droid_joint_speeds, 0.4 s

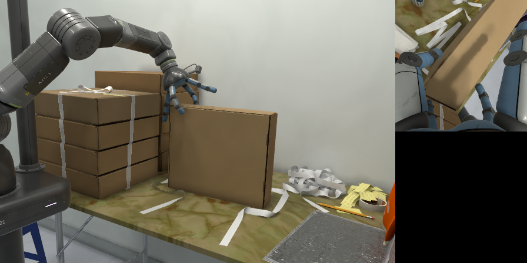R joints -42 41 60 72 113 -87 4, 273 557 291, 53 6 -85, 10 -99 0, 101, tips 0 -58 147, 111 0 132, 0 60 147, -113 0 130. Camera 905 -372 438, -53 82 -20, 84 55 3

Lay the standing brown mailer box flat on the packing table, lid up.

[0.00, 0.01, -0.01, 0.02, -0.01, 0.01, 0.02, 0.54, 0.000, 0.026, 0.000, 0.000, 0.000, 0.000, 0.000, -0.034, 0.000, 0.000, 0.000, 0.000]
